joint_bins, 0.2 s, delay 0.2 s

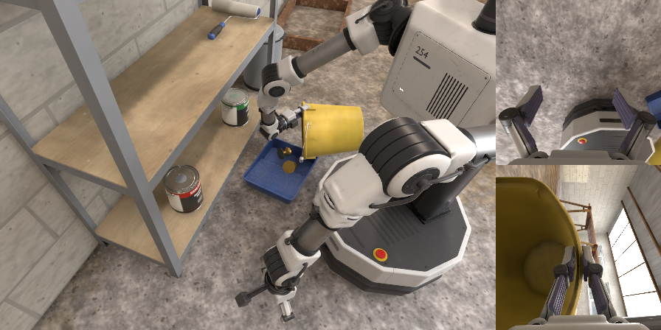R joints 54 24 62 -35 -80 -101, 94 -530 353, -96 -26 6, 7 -4 100, 10. L joints 103 -7 77 4 -25 3, 604 189 435, 0 0 -100, 0 -100 0, 96. Torso joints 361. Camera 771 394 1261, -25 -60 -76, -92 39 0

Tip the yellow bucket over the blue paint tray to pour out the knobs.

128 148 126 141 135 115 0 128 128 128 128 128 128 255 128
